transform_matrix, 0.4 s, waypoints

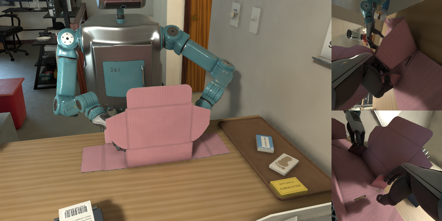R 597 -35 43, 41 29 -87, 71 49 50, 44, tips 15 17 124, 21 76 126, 4 77 125. L 602 203 37, 55 -10 -83, -7 98 -16, 0, tips 17 -37 105, 19 -51 108, 7 -45 63. Base. Camera 1363 -27 593, -87 17 -47, 18 98 1
right matrix: -0.569 0.714 0.407 0.597 0.822 0.492 0.286 -0.035 0.004 0.498 -0.867 0.043; gripper: 0.044; thumb: 0.015 0.017 0.124; index: 0.021 0.076 0.126; middle: 0.004 0.077 0.125
left matrix: -0.833 -0.072 0.549 0.602 -0.150 0.984 -0.099 0.203 -0.533 -0.164 -0.830 0.037; gripper: 0.000; thumb: 0.017 -0.037 0.105; index: 0.019 -0.051 0.108; middle: 0.007 -0.045 0.063
base: 0.000 0.000 0.000

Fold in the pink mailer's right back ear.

right matrix: -0.380 0.804 0.458 0.615 0.925 0.326 0.194 0.013 0.006 0.497 -0.867 0.045; gripper: 0.045; index: 0.021 0.077 0.126
left matrix: -0.836 -0.075 0.543 0.602 -0.152 0.984 -0.098 0.203 -0.527 -0.164 -0.834 0.031; thumb: 0.022 -0.053 0.098; index: 0.024 -0.031 0.087; middle: 0.006 -0.045 0.063
